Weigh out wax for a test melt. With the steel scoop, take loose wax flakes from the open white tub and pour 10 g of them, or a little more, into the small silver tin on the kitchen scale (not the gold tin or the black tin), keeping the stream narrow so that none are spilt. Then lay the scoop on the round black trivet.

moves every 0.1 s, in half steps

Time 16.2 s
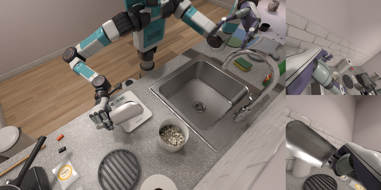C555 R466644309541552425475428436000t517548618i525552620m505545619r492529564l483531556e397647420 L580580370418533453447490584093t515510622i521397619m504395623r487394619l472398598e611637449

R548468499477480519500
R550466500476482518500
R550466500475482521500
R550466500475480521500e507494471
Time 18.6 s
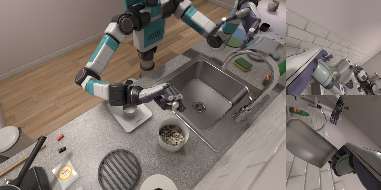C555 R531606308571520433565445552000t516548618i525552621m505545619r492529564l483531556e428644375 L580580370418533453447490584093t515510622i521397619m504395623r487394619l472398598e611637449

R526504512471488519500
R529506510473488520500
R530506511473488520500
R527506511473490520500
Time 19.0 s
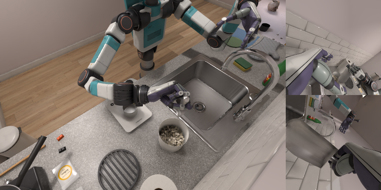C555 R537607310575517435566468568000t516548618i525552621m505545619r492529564l483531556e433642371 L580580370418533453447490584093t515510622i521397619m504395623r487394619l472398598e611637449

R525506511474490519500t507531477m499486490 L498498501
R523504512474490519500
R522506513474490519500
R523506512473490517500
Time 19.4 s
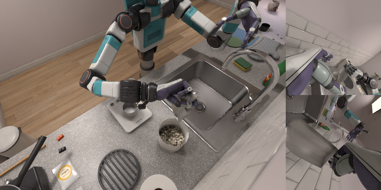C555 R543609313577515438563493577000t517548618i525553621m505545619r492529564l483531556e437639367 L580580370418533453447490584093t515510622i521397619m504395623r487394619l472398598e611637449

R525504511473488517500
R523504509474490519500
R521504509477492516500
R516502510482492513500
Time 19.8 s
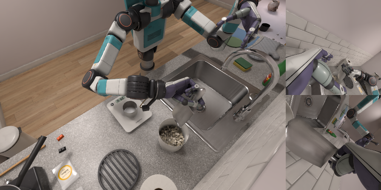C555 R548610315580513441557517581000t517548618i525553621m505544619r492529564l483531556e442636364 L580580370418533453447490584093t515510622i521397619m504395623r487394619l472398598e611637449

R511502507489496509500
R505500503494498505500
R503498503497498503500
hold
